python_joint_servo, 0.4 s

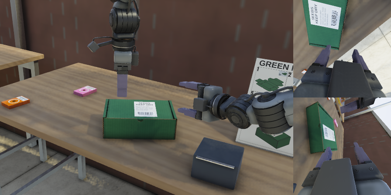R joints -19 38 -54 104 34 11 -64, 337 -106 178, 88 45 -17, 20 -3 98, 70. L joints 82 17 -118 98 -61 -11 72, 403 75 188, 0 0 -100, -99 14 0, 70. Torso joints 630. Base. Camera -460 188 525, 90 -20 -39, -20 -98 5
right.servo_j([-0.332, 0.655, -0.936, 1.812, 0.587, 0.185, -1.123])
right.gripper.move(0.070)
left.servo_j([1.438, 0.300, -2.057, 1.704, -1.063, -0.197, 1.249])
left.gripper.move(0.070)
torso.move(0.630)
base.move(0.000, 0.000, 0.000)

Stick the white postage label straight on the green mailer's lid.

finish()
